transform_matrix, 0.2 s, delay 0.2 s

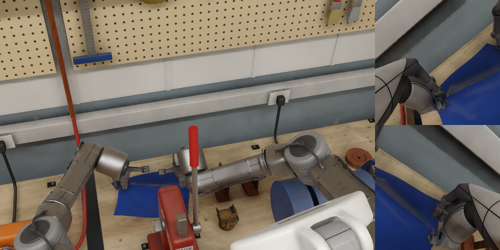R 777 24 46, -1 1 -100, 100 -9 -1, 29, tips 15 28 134, 25 73 135, 6 73 136, -11 73 131. L 794 206 61, -2 0 -100, -100 8 2, 0, tips 17 -41 136, 25 -55 136, 7 -54 136, -11 -51 132. Camera -197 246 1185, 72 -18 -67, -24 -97 0
right matrix: 0.085 0.996 -0.005 0.777 0.996 -0.085 0.007 0.024 0.007 -0.006 -1.000 0.046; gripper: 0.029; thumb: 0.015 0.028 0.134; index: 0.025 0.073 0.135; middle: 0.006 0.073 0.136; ring: -0.011 0.073 0.131
left matrix: -0.081 -0.997 -0.019 0.794 -0.997 0.081 -0.001 0.206 0.002 0.018 -1.000 0.061; gripper: 0.000; thumb: 0.017 -0.041 0.136; index: 0.025 -0.055 0.136; middle: 0.007 -0.054 0.136; ring: -0.011 -0.051 0.132

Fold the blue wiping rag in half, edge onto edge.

right matrix: 0.088 0.996 -0.001 0.779 0.996 -0.088 0.008 0.027 0.008 -0.001 -1.000 0.019; gripper: 0.030; index: 0.025 0.074 0.136; ring: -0.011 0.075 0.131
left matrix: -0.081 -0.997 -0.018 0.794 -0.997 0.081 0.000 0.206 0.002 0.018 -1.000 0.061; thumb: 0.019 -0.059 0.131; index: 0.023 -0.046 0.133; middle: 0.006 -0.049 0.133
